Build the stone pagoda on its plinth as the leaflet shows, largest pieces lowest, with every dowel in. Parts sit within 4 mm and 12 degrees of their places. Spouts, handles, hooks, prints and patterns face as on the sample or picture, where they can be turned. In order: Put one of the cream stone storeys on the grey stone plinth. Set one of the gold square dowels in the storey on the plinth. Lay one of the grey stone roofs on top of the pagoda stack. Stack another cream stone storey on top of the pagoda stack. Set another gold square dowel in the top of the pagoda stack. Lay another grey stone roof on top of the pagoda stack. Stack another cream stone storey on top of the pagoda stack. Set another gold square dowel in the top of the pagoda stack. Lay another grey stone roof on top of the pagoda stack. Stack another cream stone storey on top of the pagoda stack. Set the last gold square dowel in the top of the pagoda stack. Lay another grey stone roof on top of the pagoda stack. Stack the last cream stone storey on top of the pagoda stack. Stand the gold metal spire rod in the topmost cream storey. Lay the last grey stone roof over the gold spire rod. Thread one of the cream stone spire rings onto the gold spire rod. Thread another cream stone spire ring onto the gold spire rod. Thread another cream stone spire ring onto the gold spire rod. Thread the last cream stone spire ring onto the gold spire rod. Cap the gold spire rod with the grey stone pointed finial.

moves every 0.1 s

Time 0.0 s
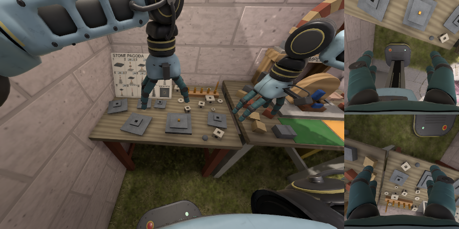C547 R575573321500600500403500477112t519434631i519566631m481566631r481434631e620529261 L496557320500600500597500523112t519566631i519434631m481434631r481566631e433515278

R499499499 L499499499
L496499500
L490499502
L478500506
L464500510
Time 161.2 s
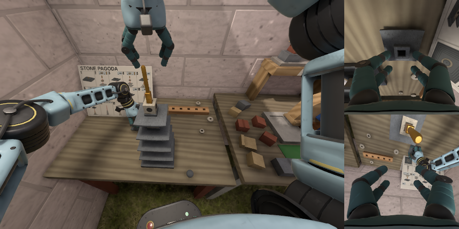C547 R486534334493597524402499478056t519464631i519536631m481535631r481464631e558504296 L458627353526597497510500599042t518529631i519471631m481471631r481529631e420549285

R502558536501482500500e513526523 L500505499
R502562532501484500500e512528523 Lt500487500i500513500m500512500r500488500
R501564528501485500500e510529522 Lt500496498i500506498m500505498r500495498
R501566526500487500500e508530520 Lt500490495i500518493m500513494r500487494
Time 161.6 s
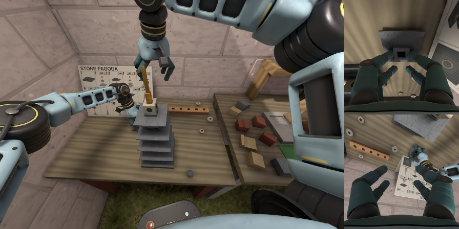C547 R486554345489597523408499461056t519464631i519536631m481536631r481464631e562513303 L458628353526597497510500599028t518522632i519478632m481484630r481516630e420550286

R501567524500487500500e506530518 Lt500483492i500528487m500521489r500479489
R501567524501488500500e504530517 Lt500481492i500529486m500521489r500479489
R501567523501488500500e502531516 Lt500479492i500530486m500515492r500485492
R501566523501489500500e500533516 Lm500512494r500488494
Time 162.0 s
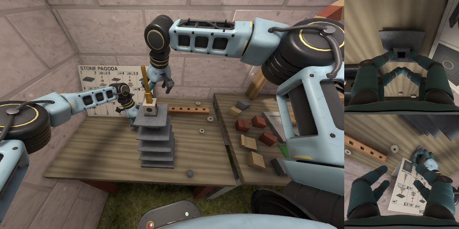C547 R487576353486597522414499448056t519464631i519536631m481536631r481464631e564522309 L458628353526597497510500599026t518521630i519479631m481495625r481506625e420550286

R501566523500489500500e498533514 Li500530486
R501566523501488500500e496534513 L500497499
R501566523501486500500e494535512 L500491499
R501562521501486500500e493535510 L500479499
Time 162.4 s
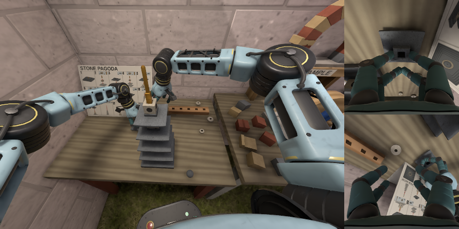C547 R487598361484597519423500437056t519464631i519536631m481536631r481464631e563533313 L458627353526597497510500599025t518521630i519479631m481495626r481506626e420550285

R501555518501488500500e492532508 L500463499
R501551516501491500500e490529506 L500448498
R501550514 L500436498
R500546511 L500430498
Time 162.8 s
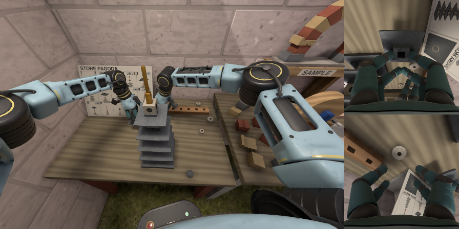C547 R487615366482597518429500429056t519464631i519536631m481536631r481464631e560543315 L458611353526597497510500599025t518521630i519479631m481495626r481506626e418542284

R501537507 L500428499
R500523503 L500428498
R500511500 L501427497
L502427494
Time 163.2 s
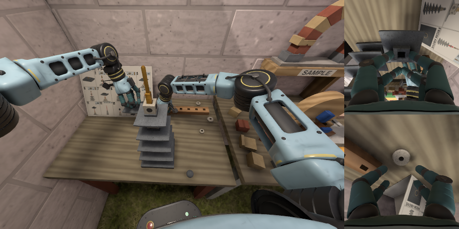C547 R487623368482597518429500429056t519464631i519536631m481536631r481464631e558548316 L458588352526597497510500599025t518521630i519479631m481495626r481506626e418532281

L503428492
L503429488
L504430485
L505431481e511472489
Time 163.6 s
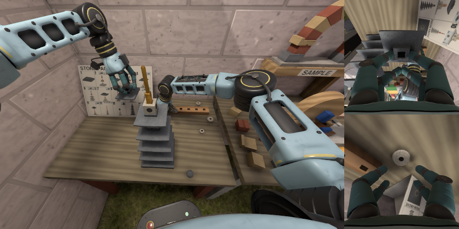C547 R487623368482597518429500429056t519464631i519536631m481536631r481464631e558548316 L459565349526597497510500600025t518521630i519479631m481495626r481506626e420524279

L506432478
L507433474500499500500
L508434471
L509435469
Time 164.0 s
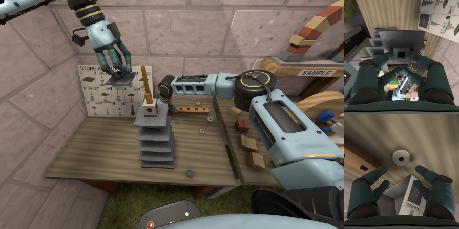C547 R487623368482597518429500429056t519464631i519536631m481536631r481464631e558548316 L461547343526597498509500600025t518521630i519479631m481495626r481506626e422514274

L510436467500499500500
L513439466
L517441464
L524445462499499500500
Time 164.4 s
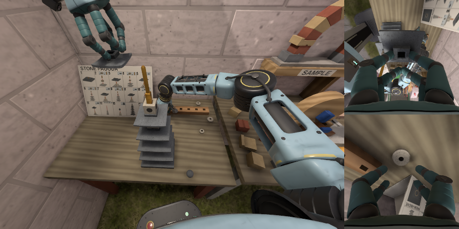C547 R487623368482597518429500429056t519464631i519536631m481536631r481464631e558548316 L465524331526597498508499600025t518521630i519479631m481495626r481506626e426507269

L532451461499498500500
L541461461
L549474462500498500500e521484486
L551488466e516487487
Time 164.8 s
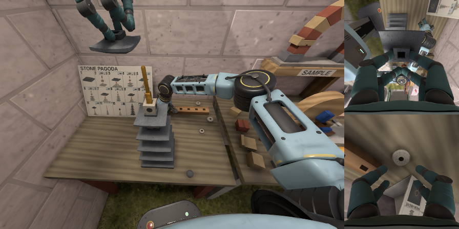C547 R487623368482597518429500429056t519464631i519536631m481536631r481464631e558548316 L479512319526597499506500600025t518521630i519479631m481495626r481506626e432501264

L546500471500498500500
L535509479
L520514488
L509514494
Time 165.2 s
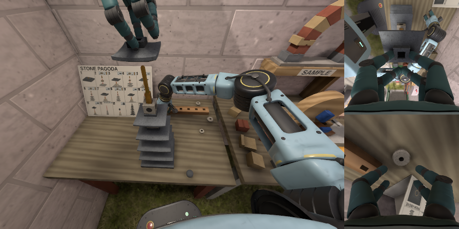C547 R487623368482597518429500429056t519464631i519536631m481536631r481464631e558549316 L489515313525597499504500600025t518521630i519479631m481495626r481506626e433498261

hold
hold
hold
Lt500481493i500531485
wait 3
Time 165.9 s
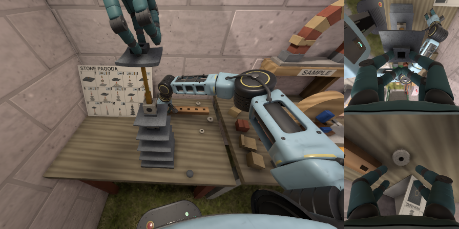C547 R487623368482597518429500429056t519464631i519536631m481536631r481464631e558548316 L490517313526597499505500600025t518521630i519479631m481495626r481506626e432498261

R501500499 L499499498
hold
L499499498
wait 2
L499501499499500501500
L499503499
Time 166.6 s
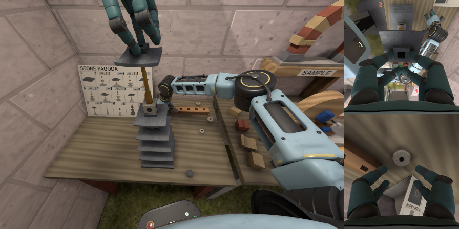C547 R487623368482597518429500429056t519464631i519536631m481536631r481464631e558549316 L490517313526597499504500600025t518521630i519479631m481495626r481506626e432498261

L499506499499500501500
L500510498
R500499499 L500519498
L499527498
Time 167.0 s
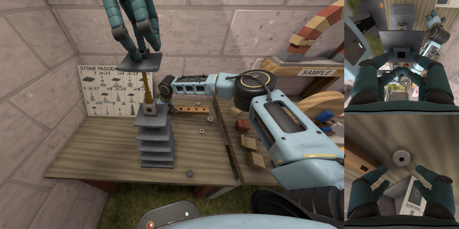C547 R487623368482597518429500429056t519464631i519536631m481536631r481464631e558549316 L489520313525597498505501600025t518521630i519479631m481495626r481506626e430499261

L499532498
L499533498
L500530498
L500525498e492503501
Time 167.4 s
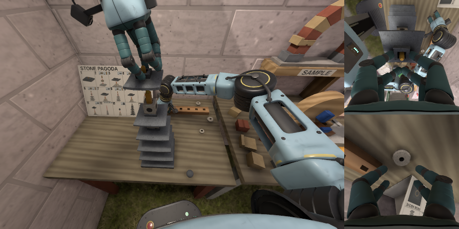C547 R487623368482597518429500429056t519464631i519536631m481536631r481464631e558549316 L489531313525597498504501600025t518521630i519479631m481495626r481506626e425500261

L500519498
L500514498
L500514499
L499515499
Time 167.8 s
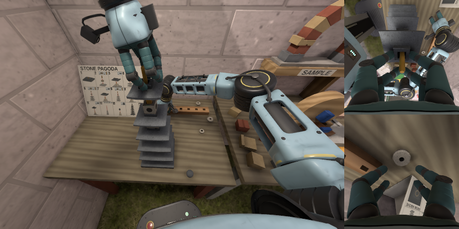C547 R487623368482597518429500429056t519464631i519536631m481536631r481464631e558549316 L489537313525597498505501600025t518521630i519479631m481495626r481506626e423501261

L499517499
L499517498
L500514498
L500510498
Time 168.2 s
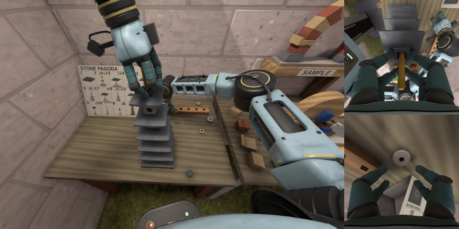C547 R487623368482597518429500429056t519464631i519536631m481536631r481464631e558549316 L489543312525597498505501600025t518521630i519479631m481495626r481506626e421502262

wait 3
L500500499t500485496i499524490m500509496r500491496
Lt500495499i500509498m500503499r500497499
Lt500501500i500499500m500499500r500501500
Lt500503500i500497500m500497500r500503500
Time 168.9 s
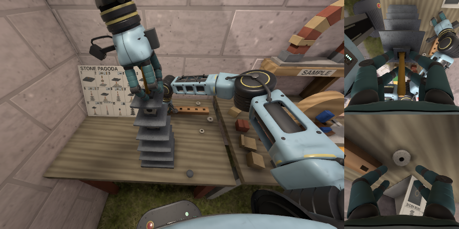C547 R487623368482597518429500429056t519464631i519536631m481536631r481464631e558549316 L489544313525597498504501600028t518522631i519478631m481494626r481507626e420503262

Lt500505500i500495500m500495500r500505500
Lt500508500i500493500m500485503r500515503
Lt500505500i500495500m500484504r500516504
L500500498t500501500i500498500m500485504r500515504
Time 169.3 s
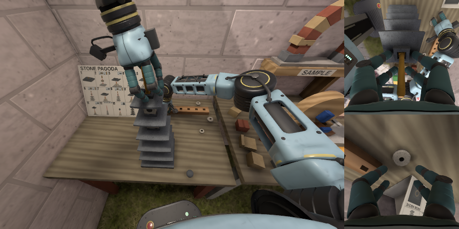C547 R487623368482597518429500429056t519464631i519536631m481536631r481464631e558549316 L489544313525597498504501600041t518529631i519472631m481482629r481518629e420503262

R500500499 L500499498
R500507499 L500493499m500494501r500506501
R500515498 L500485499
R500523498 L500475499
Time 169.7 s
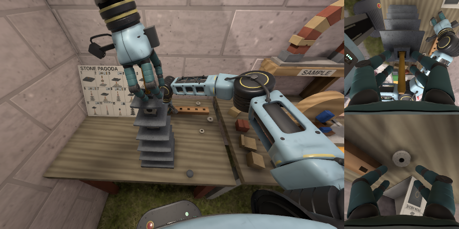C547 R487625368482597518429500429056t519464631i519536631m481536631r481464631e558550316 L489543313525597498505501600040t518528631i519472631m481473631r481527631e421502262

R500526499t500506500i500494500m500494500r500506500 L500468499
R501522499t500512500i500488500m500488500r500512500 L500463499
R501516499t500512500i500488500m500488500r500512500 L500461499
Rt500502500i500498500m500498500r500502500 L500460499
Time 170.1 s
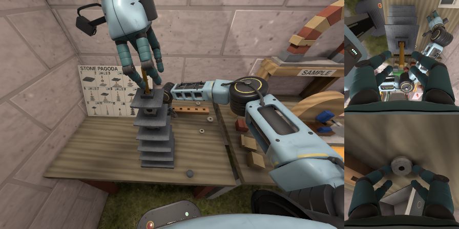C547 R487633368482597518429500429040t519473631i519528631m481527631r481473631e557554316 L489532313525597498504501600040t518528631i519472631m481473631r481528631e424501261

Rt500504499i500492498m500493498r500507498 L498462499
Rt500506499i500489498m500493498r500507498 L491467501500500501500
R500501499t500509498i500487497m500490497r500511497 L482472503500500502500
Rt500510498i500486497m500491498r500509498 L470476506500500504500e508497499
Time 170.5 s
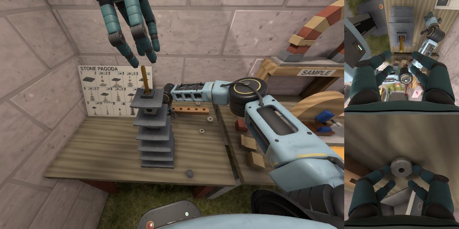C547 R487633368482597518429500429040t519472631i519528631m481520629r481480630e557554317 L487520313524597498504501600040t518528631i519472631m481472631r481528631e429499261

Rt500511498i500484496m500492498r500508498 L460482509500500507500
Rt500512498i500482496m500493499r500507498 L452497511501500509500
R500500499t500513497i500481495m500494498r500506498 L448514512501500509500
R500495499i500479494m500495498r500505498 L449534512501500509500
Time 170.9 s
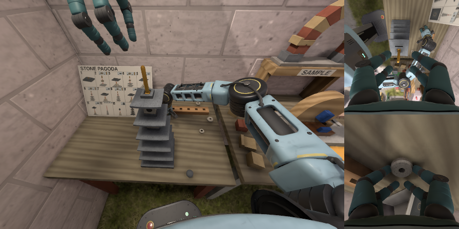C547 R487633368482597518429500429039t519473631i519528631m481512627r481488627e556554317 L473518317517599498504501600040t518528631i519472631m481472631r481528631e427499261

R499487499t500514496i500478494m500496498r500504498e500491500 L454548510501500508500
R500470499t500515496i500477493m500496498r500504498e504484500 L461559508500500507500
R500455499i500475493m500496499r500504499e505476499 L466564506500500506500
R501441499i500476493m500498500r500502500e507471498 L470567505500500505500
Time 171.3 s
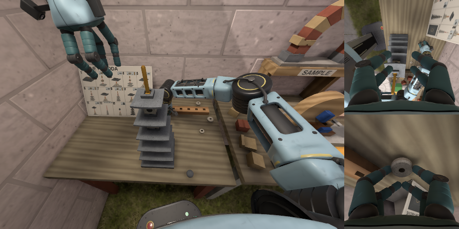C547 R487626368482597519429500429039t519473631i519528631m481507625r481493625e558550316 L459535320509600499504501600040t518528631i519472631m481472631r481528631e415503259

R500433499t500516495i500474492m500497499r500503499 L472568505501500505500
R500428498t500518495i500472491m500495498r500505498 L474568505501500505500e477517500
R500427497i500470490m500494497r500506497 L476569505501500506500e481517502
R501427495i500471490 L479570504501500505500e484517505
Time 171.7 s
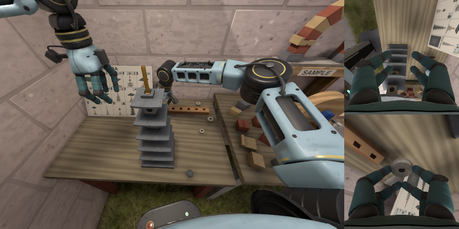C547 R487604367482597519429500429038t519474631i519528631m481506625r481494626e561540315 L450557323503600499504501600040t518528631i519472631m481472631r481528631e407509259

R500427492i500472490m500496498r500504498 L482571503e485520507
R500428489500502500500t500517495i500473491m500497498r500503498 L485572502500500502500e487521509
R499428486500503500500 L488572501
R499429482500506500500 L492569500
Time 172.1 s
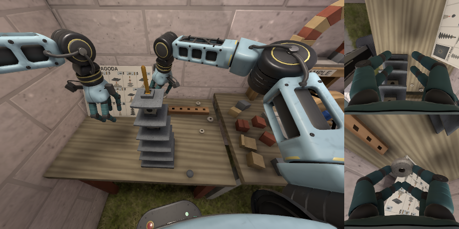C547 R487582365482596519428500430038t519474631i519528631m481506625r481494625e562530312 L444581324500600499504501600040t518528631i519472631m481472631r481528631e402515261

R499430479499508500500e495470487 L495563500
R499431476499509500500e493469486 L497550499501500500500
R499431473499509500500e492469484 L499535499
R499432471500510500500e491471483 L500519499
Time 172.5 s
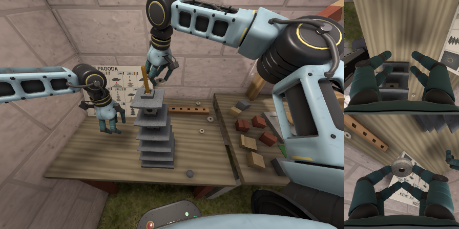C547 R487559358483597520422500437038t519474631i519528631m481506625r481494625e561520308 L443599324500600499504501600040t518528631i519472631m481472631r481528631e400522265

R499433469500510500500e489472482
R499435467500511500500e487473482
R498436464500511500500e486473480
R498440459500512500500e486473478
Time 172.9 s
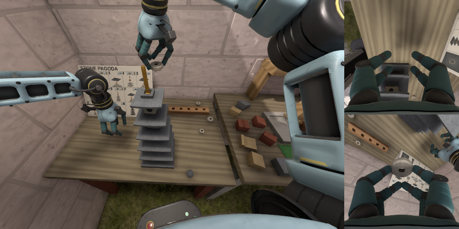C547 R486538348486596522415500447038t519474631i519528631m481506625r481494625e558511302 L443601324500600499504501600040t518528631i519472631m481472631r481528631e400522265

R497444454500514500500e487473476
R497453448499516500500e490475475
R497462444499518500500
R498474448499519500500
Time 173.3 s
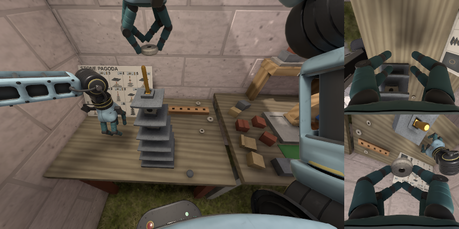C547 R485522333490596524408500462038t519474631i519528631m481506625r481494625e555502294 L443601324500600499504501600040t518528631i519472631m481472631r481528631e400522265

R499485455500519500500
R499495463500514500500
R499502470
R500508479 L501500499
